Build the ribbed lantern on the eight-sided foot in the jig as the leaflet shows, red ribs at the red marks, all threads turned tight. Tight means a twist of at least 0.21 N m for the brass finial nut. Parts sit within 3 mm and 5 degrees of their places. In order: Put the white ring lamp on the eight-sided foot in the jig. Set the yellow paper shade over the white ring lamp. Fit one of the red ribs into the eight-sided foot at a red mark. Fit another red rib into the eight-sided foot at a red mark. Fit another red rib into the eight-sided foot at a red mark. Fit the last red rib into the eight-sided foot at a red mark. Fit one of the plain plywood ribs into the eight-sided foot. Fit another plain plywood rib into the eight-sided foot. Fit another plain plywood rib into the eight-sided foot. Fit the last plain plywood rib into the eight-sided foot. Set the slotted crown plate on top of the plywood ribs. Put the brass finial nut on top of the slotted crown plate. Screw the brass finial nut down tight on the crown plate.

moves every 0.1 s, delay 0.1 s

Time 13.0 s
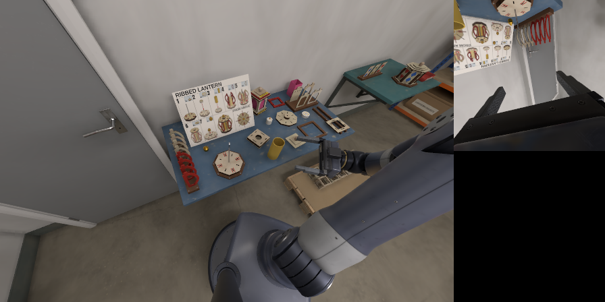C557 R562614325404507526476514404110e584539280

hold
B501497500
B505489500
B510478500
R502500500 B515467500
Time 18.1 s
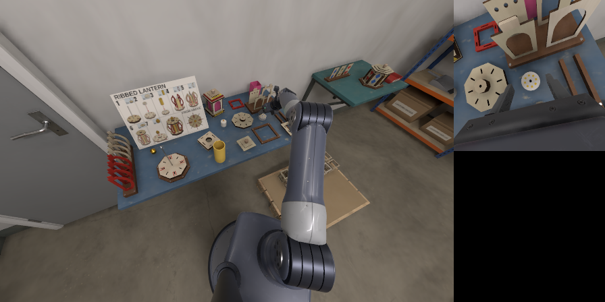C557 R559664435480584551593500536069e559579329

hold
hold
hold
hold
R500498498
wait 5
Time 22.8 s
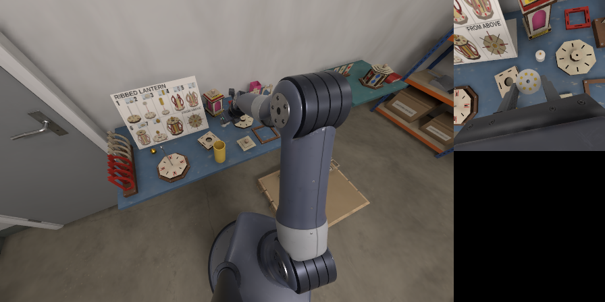C557 R495640390470585544582499558048e532542300

R448484461499493501500
R448484462500494500500
R448484462500494500500
R447484461500494501500
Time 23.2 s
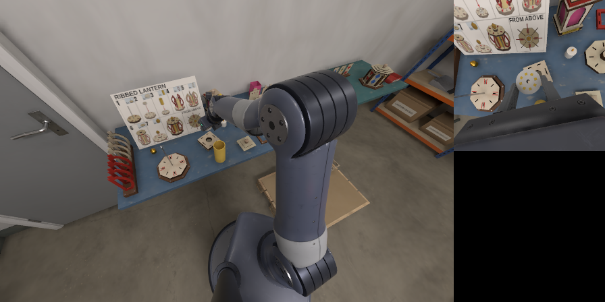C557 R472633374466585540576499565048e525537289

R448483461500494501500
R448483462500494501500
R448484462501493501500
R449485462501493501500
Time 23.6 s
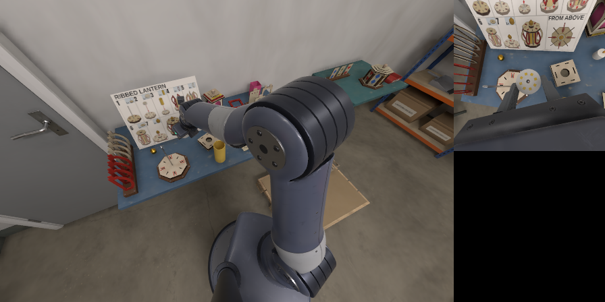C557 R452627359462585538571500571048e519534280

R452485464500494501500
R463492473500496501500
R479506484
R492511493500499501500
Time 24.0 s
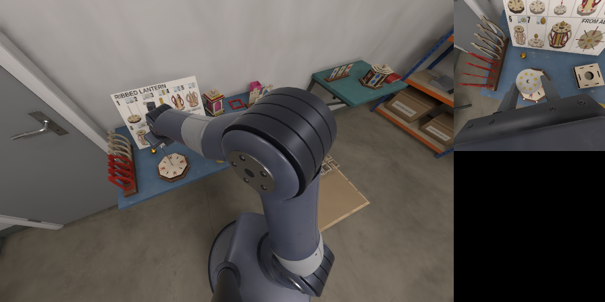C557 R431623344459584535564500576048e513534275

R498506498
hold
R501499500
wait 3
R502499501
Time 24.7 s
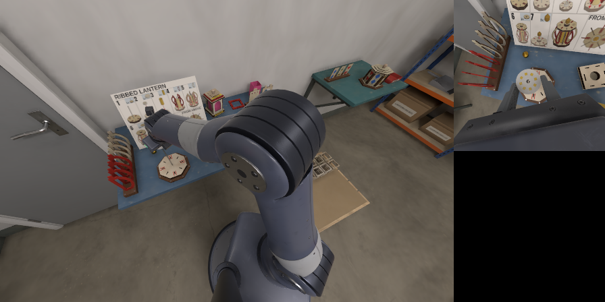C557 R430625343458584535564500577048e511535275

hold
hold
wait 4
R501501499
R500503499
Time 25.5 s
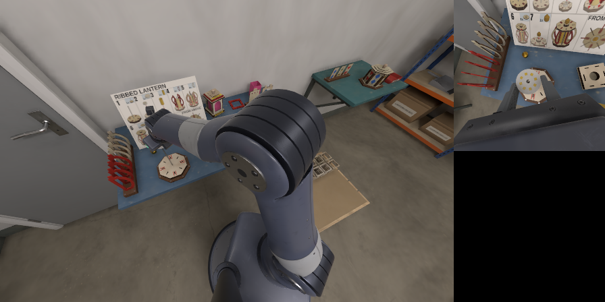C557 R430625343458584535564500577048e512535275

R499504499
R499505499
R500505499
R501505499
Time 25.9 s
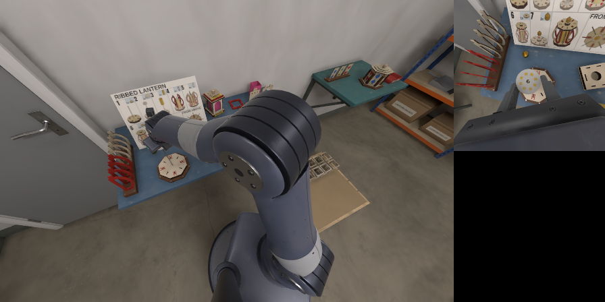C557 R429627343458584535564500577048e511536276

R501505500
R501503500
hold
hold
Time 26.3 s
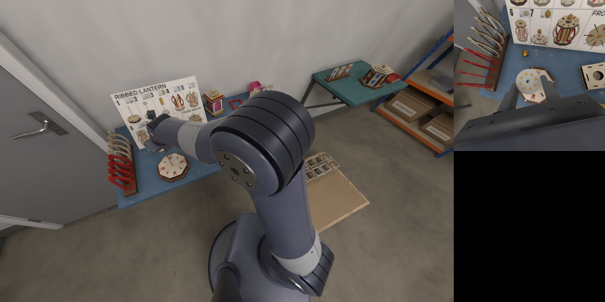C557 R429630343458584535564500577048e510536277

R501509499
R501520499
R501532499
R501540499
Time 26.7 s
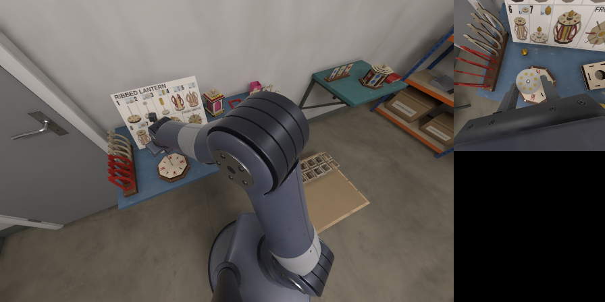C557 R429634343458584535564500577048e508538278

R501545500
R502546500500500500500
R502546499
R501542499
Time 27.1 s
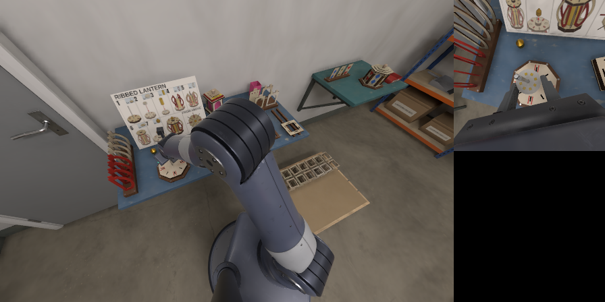C557 R429653343458584535564500577048e501545284

R501532499
R501522499
R501511499
hold
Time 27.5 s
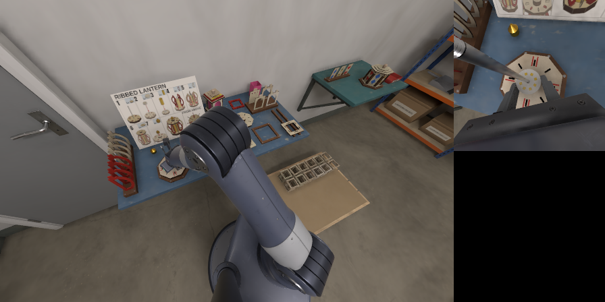C557 R429668343458584535564500577048e495552289

R501499500
hold
hold
R501501500
R501504500
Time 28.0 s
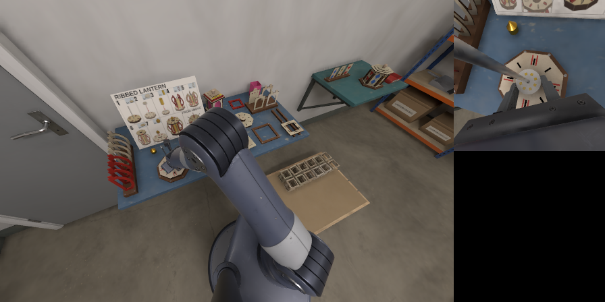C557 R429669343458584535564500577048e494553289

R501505500
R501505499
R501505499
R501499499
